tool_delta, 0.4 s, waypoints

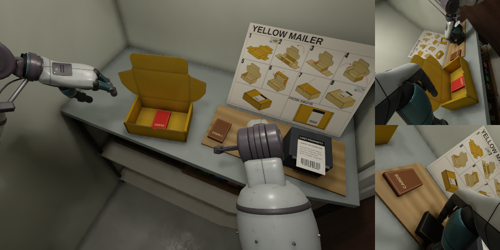R 228 575 317, 31 95 -6, 25 -2 97, 32, tips 21 20 153, 22 92 155, 9 54 86. L -277 431 430, 9 92 37, -97 16 -17, 38, tips 21 -18 153, 21 -98 155, 8 -54 93. Base. Camera 1463, -1 81 59, 100 1 0

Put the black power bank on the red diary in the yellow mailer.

R482503440499500498484t501516498i502486498m500501496 L500500500500500500501t500500500i500500500m500500500 B500500500
